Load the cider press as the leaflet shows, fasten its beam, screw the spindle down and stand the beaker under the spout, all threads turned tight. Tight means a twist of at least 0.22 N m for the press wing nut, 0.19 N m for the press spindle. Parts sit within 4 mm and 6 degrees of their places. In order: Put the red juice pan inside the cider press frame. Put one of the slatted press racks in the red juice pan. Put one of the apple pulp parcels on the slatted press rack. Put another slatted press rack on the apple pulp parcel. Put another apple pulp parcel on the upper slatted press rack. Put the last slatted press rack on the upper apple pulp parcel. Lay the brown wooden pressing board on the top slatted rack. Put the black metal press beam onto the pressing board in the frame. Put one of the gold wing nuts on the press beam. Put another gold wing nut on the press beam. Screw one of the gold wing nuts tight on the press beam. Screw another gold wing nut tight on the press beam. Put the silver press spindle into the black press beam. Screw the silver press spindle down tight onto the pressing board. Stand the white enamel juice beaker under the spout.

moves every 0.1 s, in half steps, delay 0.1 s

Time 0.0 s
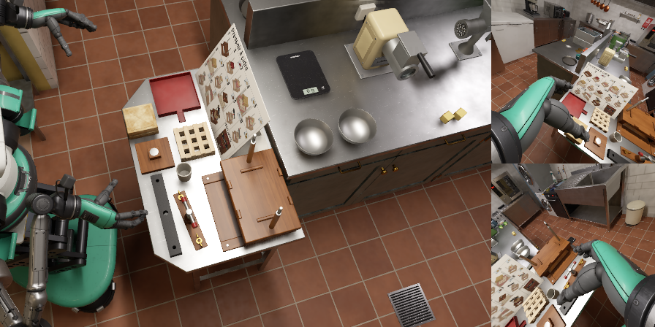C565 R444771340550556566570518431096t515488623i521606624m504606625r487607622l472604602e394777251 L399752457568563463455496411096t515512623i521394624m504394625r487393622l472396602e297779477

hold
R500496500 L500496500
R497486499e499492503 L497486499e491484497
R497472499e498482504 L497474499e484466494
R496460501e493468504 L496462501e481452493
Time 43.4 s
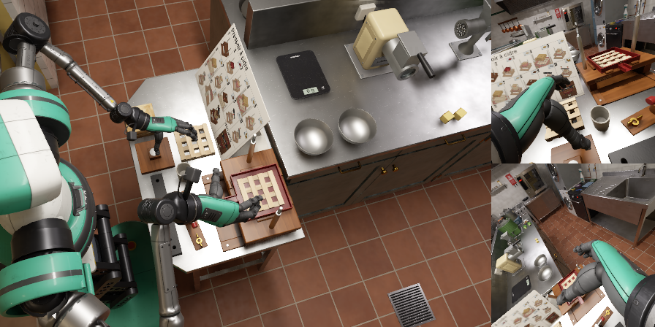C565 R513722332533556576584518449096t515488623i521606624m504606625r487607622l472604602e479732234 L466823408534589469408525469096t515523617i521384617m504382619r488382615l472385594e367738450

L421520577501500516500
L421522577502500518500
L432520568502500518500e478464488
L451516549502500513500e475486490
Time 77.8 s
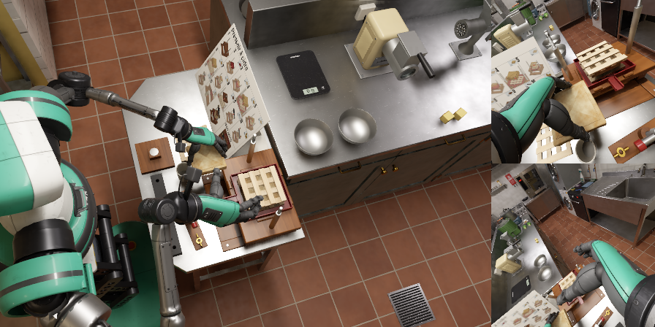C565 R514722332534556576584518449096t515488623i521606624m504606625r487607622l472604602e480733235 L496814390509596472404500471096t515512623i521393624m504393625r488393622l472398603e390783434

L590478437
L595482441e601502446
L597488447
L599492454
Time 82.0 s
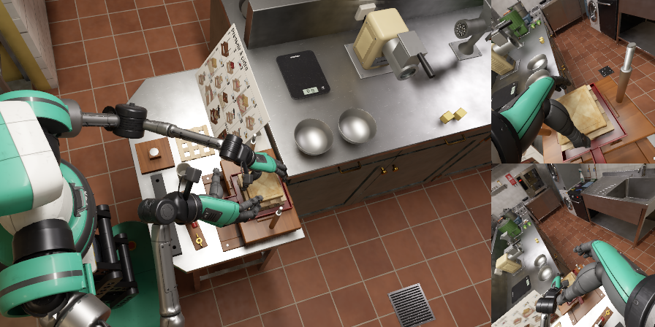C565 R513722332533556576584518449096t515488623i521606624m504606625r487607622l472604602e480733235 L541808368507597476404499472096t515520619i521386619m504386620r488385617l472388597e437779405

hold
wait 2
Lm500501501
Lt500498501i498502502m500519502r500509503l500501501
Lt500495503i496505503m501549491r500536501l501522510
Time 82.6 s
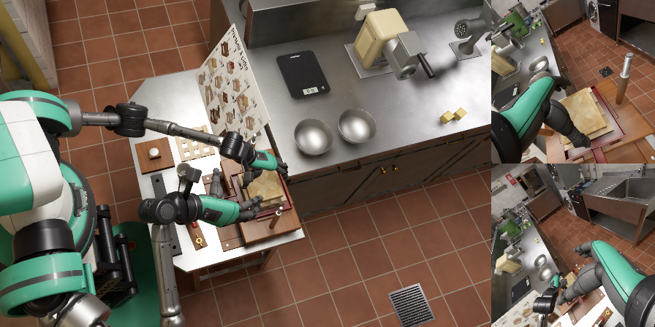C565 R513722332533556576584518449096t515488623i521606624m504606625r487607622l472604602e480733235 L541805368506597476404499472096t515520619i521386619m504386621r488385617l472388597e437778405

Lt500493504i495507504m502563468r501566479l505555504
Lt500493504i496507503m502549455r502564454l507569476
Lm502523464r502536452l505549453
Lt500498501m501506486r502511472l503519462
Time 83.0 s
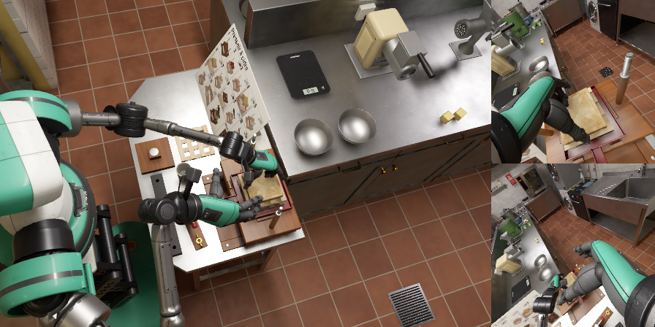C565 R513722332533556576584518449096t515488623i521606624m504606625r487607622l472604602e480733235 L541805368506597476404499472078t515514622i516392623m505450593r488450599l476442601e437778405

Lm500502494r501501492l501502482
Lr501500498l501500498
Lr500500498l500500498
L492500503499500498500m500500499r500500498l500500498
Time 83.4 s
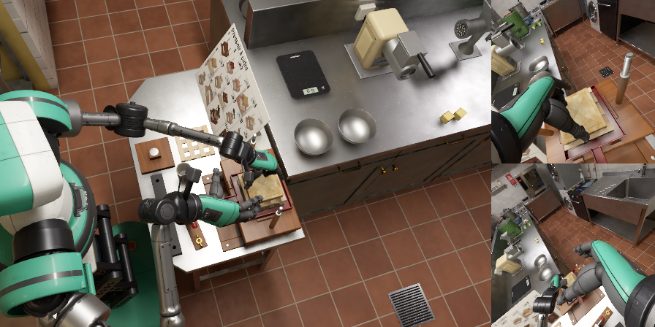C565 R513722332533556576584518449096t515488623i521606624m504606625r487607622l472604602e480733235 L541805368506597476404499472072t515512623i515395624m506457575r490460570l479462562e437778405

L478500510497500495500r500500498
L456504521495500489500t500495501i499510501r500500497l500500498e450528544
L436508534492500481500t500489501i499516501
L421514547489500476500t500489501i500516501
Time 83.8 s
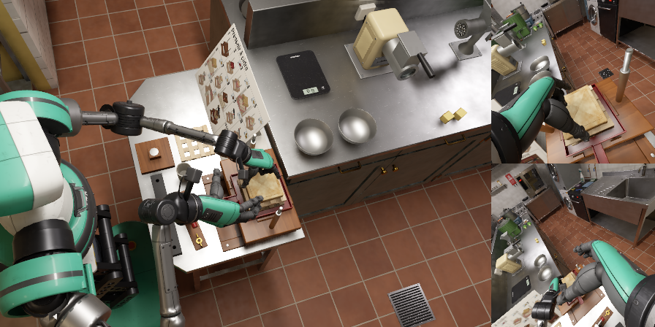C565 R514722332533556576584518449096t515488623i521606624m504606625r487607622l472604602e480733235 L537806370510596474404503472069t515511623i515397624m506457574r490460568l479462560e432781409

L413514557489500472500t500488500i500513500
L413516564489500472500t500488500i500507500
L417516571488500474500t500495500i500502500
L423518576489500479500t500491500i501510500m500500499r500500499l500499499
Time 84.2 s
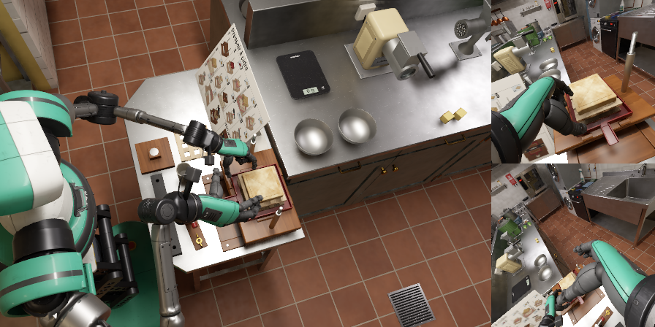C565 R513722332533556576584518450096t515488623i521606624m504606625r487607622l472604602e480733235 L521808381528590468406518471045t515496624i515416625m506457574r490460566l479461559e408789423

L429522582491502482500t500498500i500501500m501500500r499500500l500499500
L436526585495502489500t500496500i500504500m501500500r499500500e403454553
L442532588498500497500i500496500m500500501r500500501e426442551
L447538584499500506500i500498500m499500500
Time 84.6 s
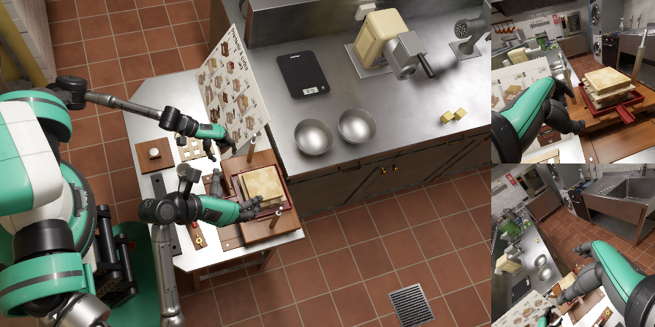C565 R513722332533556576584518450096t515488623i521606624m504606625r487607622l472604602e480733235 L507812396539584462409528470037t515490624i515420625m507457574r490460566l478461559e385784433

L450546580502500513500
L453552574505500518500
L454562568506500524500r500500499
L453568559507500526500
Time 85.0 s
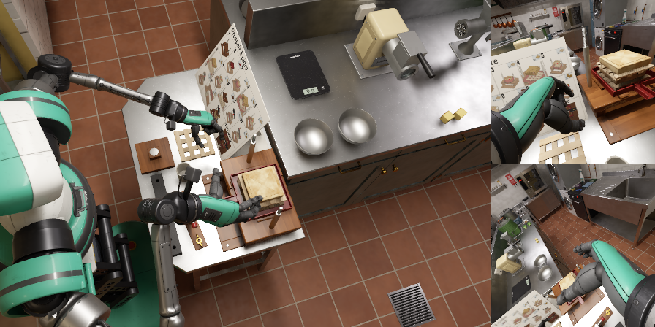C565 R513722332533556576584518449096t515488623i521606624m504606625r487607622l472604602e480733235 L496821413533587463407522470037t515489624i515418625m506457574r490460567l478460559e376772442

L455570551507500526500
L457568540508500523500
L462564530507500522500
L470554520505500516500
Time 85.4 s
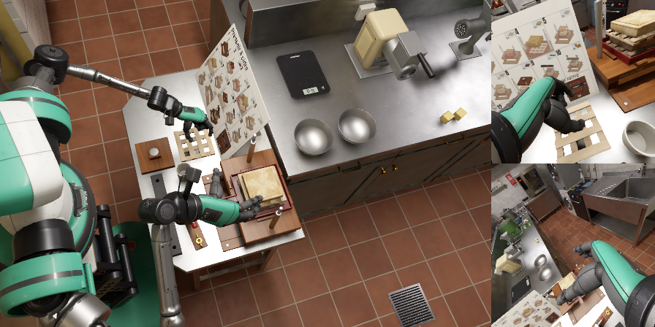C565 R513722332533556576584518449096t515488623i521606624m504606625r487607622l472604602e480733235 L486836424517593468405507470037t515489624i515418625m506457574r490460566l478460559e375767444

L479538511502498511500
L487524506502500506500
L495512503
L498504501
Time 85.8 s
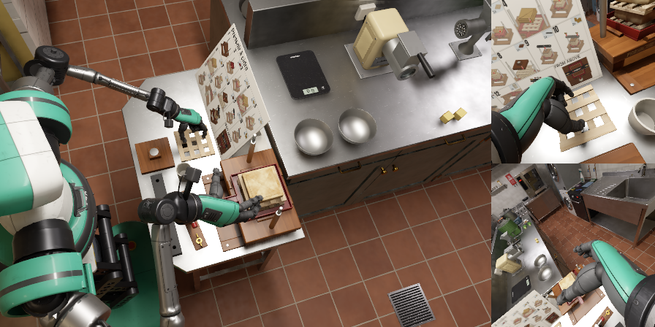C565 R513722332533556576584518449096t515488623i521606624m504606625r487607622l472604602e480733235 L481844427509595470405500470037t515489624i515418625m506457574r490460566l478460559e375768444

hold
hold
hold
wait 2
L500510500
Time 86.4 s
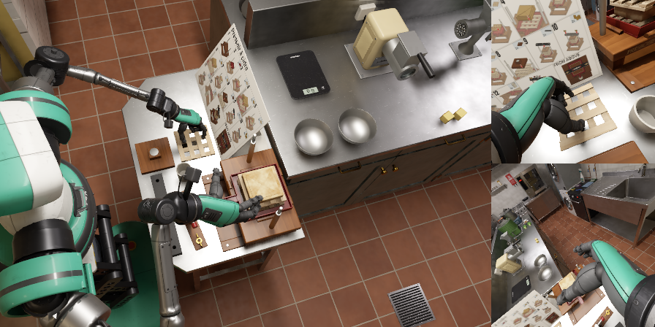C565 R513722332533556576584518449096t515488623i521606624m504606625r487607622l472604602e480733235 L481845427509595470404500470037t515489624i515418625m506457574r490460566l478460559e375768444

L501524502502498499500
L503532501
L502532499
L500526500
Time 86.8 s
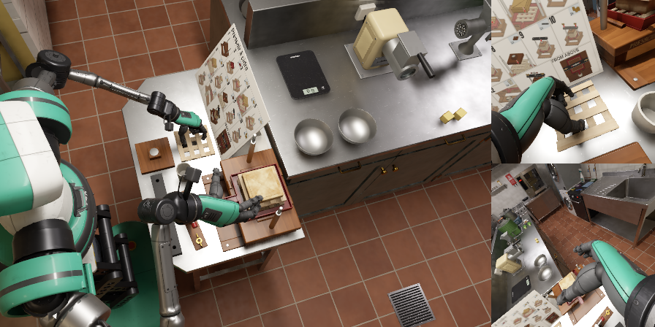C565 R513722332533556576584518449096t515488623i521606624m504606625r487607622l472604602e480733235 L481850427510595471405500470037t515489624i515418625m506457574r490460566l478460559e375770442

L498520501
hold
hold
hold
Lt500495500i500505500
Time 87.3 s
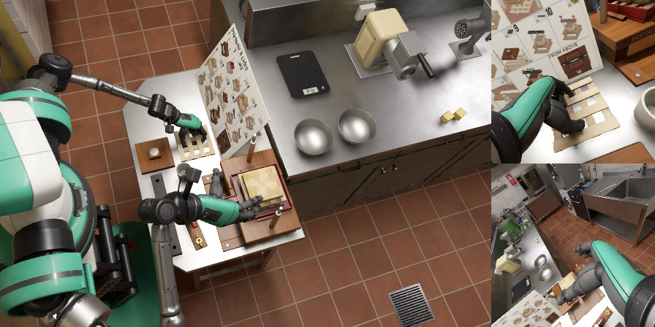C565 R513722332533556576584518449096t515488623i521606624m504606625r487607622l472604602e480733235 L481853427510595471405500470037t515489624i515418625m506457574r490460566l478460559e376773441

hold
Li500505500
hold
Lt500489499i501511499m501500498r500499498l501500498
Lt501481497i502518497m501500497r500500497
Lt501479497i502520497m500500497l501500497
Lt501478496i502521496m500500497r500500497
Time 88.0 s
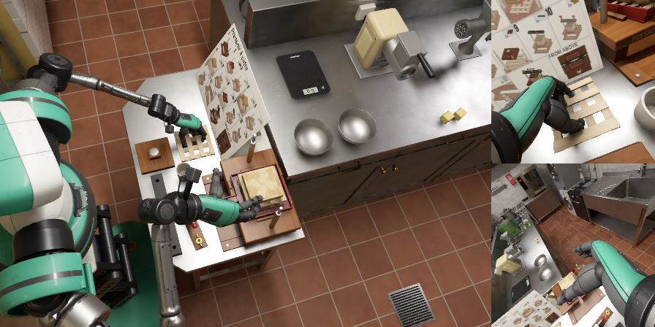C565 R513722332533556576584518449096t515488623i521606624m504606625r487607622l472604602e480733235 L481853427509595471405500470033t515487624i515421625m506457573r490460564l479460558e376773441

L502498499m500500497r500500497l500500498
L502494499m500500497r500500497l500500498
L500488500m500500497r500500497l500500498
L500482500
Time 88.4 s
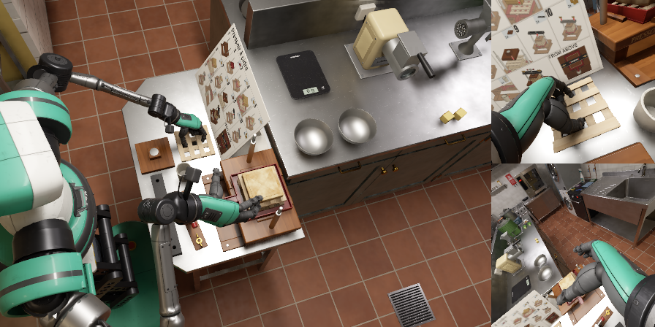C565 R513722332533556576584518449096t515488623i521606624m504606625r487607622l472604602e480733235 L481852427510595471405500470032t515486624i515422625m506457568r490460560l479460555e376773441

L500478500m500500497r500499497l500499498
L500476500
L498480501m500500497l500499498
hold
